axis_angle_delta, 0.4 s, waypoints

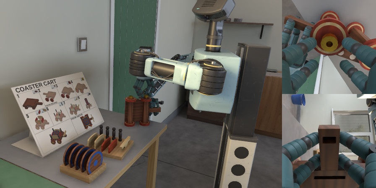R 305 -190 76, -40 92 0, 0 0 100, 19, tips 18 -17 130, 19 18 130, -19 18 130, -19 -17 130. L 363 -158 171, -2 1 -100, 70 72 -1, 33, tips 19 25 131, 19 -24 131, -19 -24 131, -19 25 131. Base. Camera 157 1051 533, 17 -94 -28, -98 -20 5

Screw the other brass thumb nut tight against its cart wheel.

right position: 0.0 0.0 0.0; rotation: 0.67 -0.70 0.25 0.1; gripper: 0.4; thumb: 0.0 2.4 -1.1; index: 0.0 -4.0 -2.6; middle: 0.0 -4.0 -2.6; ring: 0.0 3.9 -2.8
left position: 0.5 0.8 0.0; rotation: 0.00 0.00 1.00 28.3; gripper: 3.3; thumb: 0.0 0.0 0.0; index: 0.0 0.0 0.0; middle: 0.0 0.1 0.0; ring: 0.0 0.0 0.0
base: 0.0 0.0 0.0
